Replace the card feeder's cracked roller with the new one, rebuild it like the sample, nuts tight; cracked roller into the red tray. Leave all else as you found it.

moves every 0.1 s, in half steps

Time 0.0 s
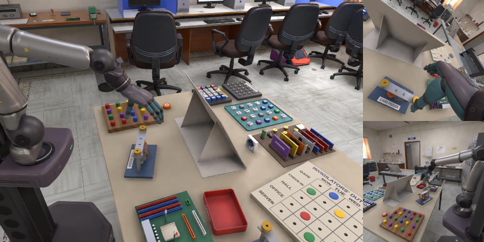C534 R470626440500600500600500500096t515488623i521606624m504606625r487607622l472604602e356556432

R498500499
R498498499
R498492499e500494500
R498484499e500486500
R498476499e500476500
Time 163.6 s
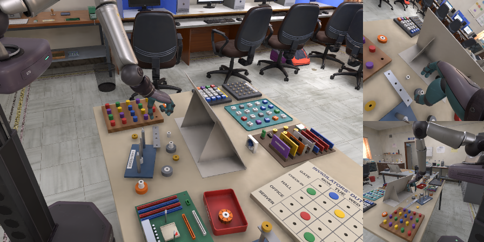C534 R481647479500600500584500553058t515510624i524583625m507583625r490540566l479540559e425522494

R477508628500470500500e460502538
R477510628500470500500e461506536
R475512628500468500500e464510533
R479512629500468500500e470512527
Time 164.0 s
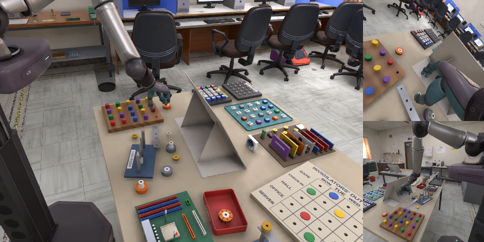C534 R478649502500600499573500568058t515510624i524583625m507583625r490540566l479540559e419523500

R484514628500468500500e479516522
R490518629502470501500e487522517
R497520627503472499500
R506524626503472499500
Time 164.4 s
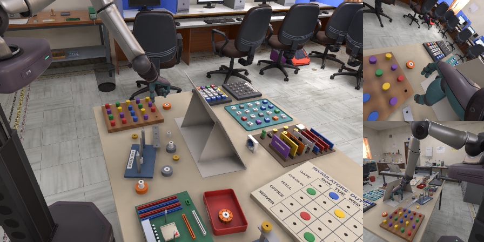C534 R477652524500600500560500580058t515510624i524583625m507583625r490540566l479540559e416526503

R517528626501474498500
R526538619500476500500e520568497
R531550610500478500500e523592496
R529564586501482498500e519606496
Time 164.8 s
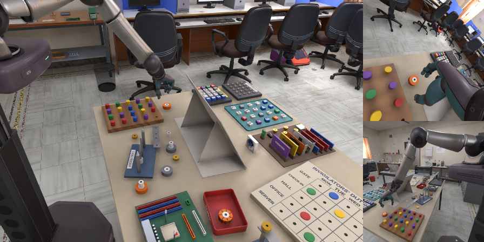C534 R481660545499600499548501588058t515510624i524583625m507583625r490540566l479540559e419536503

R526574561501488498500e514612490
R517572534e511600487
R511562515e507586488
R507546505e504564489
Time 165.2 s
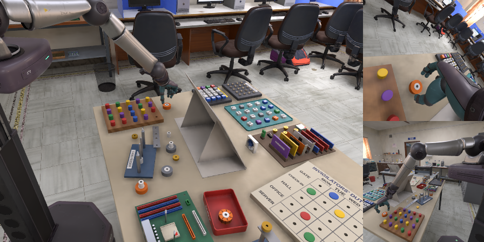C534 R485672551500600499544501590058t515510624i524583625m507583625r490540566l479540559e421553501

R502532501
R500516500
R499506497
hold
